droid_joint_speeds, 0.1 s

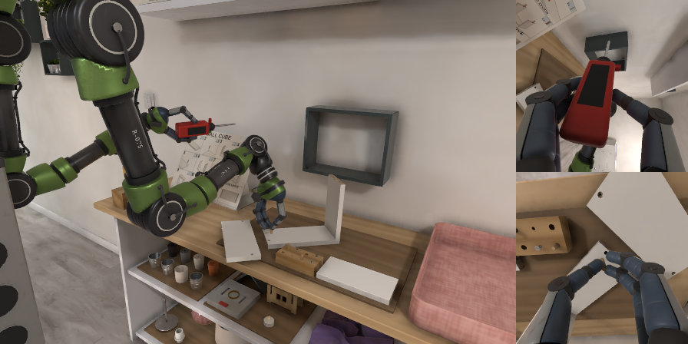R joints 4 7 102 -41 -101 -107, 504 -322 862, 0 0 -100, -3 100 0, 1, tips 0 -6 145, 12 14 145, -12 9 147. L joints -8 -12 126 106 -43 83, 512 -3 1129, 66 -73 -20, -3 -28 96, 35, tips 0 19 141, 12 -33 148, -12 -32 148. Torso joints 633. Base. Camera -253 -790 1314, 79 54 -30, 57 -82 1

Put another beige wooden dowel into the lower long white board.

[0.00, -0.01, -0.09, 0.01, 0.07, 0.07, 1.00, 0.000, 0.000, 0.000, 0.000, 0.000, 0.000, 0.000, 0.000, 0.000, 0.00, 0.00, 0.00, 0.00, 0.00, 0.00, 0.84, 0.000, 0.000, 0.000, 0.000, 0.000, 0.000, 0.000, 0.000, 0.000, 0.000, 0.000, 0.000, 0.00]
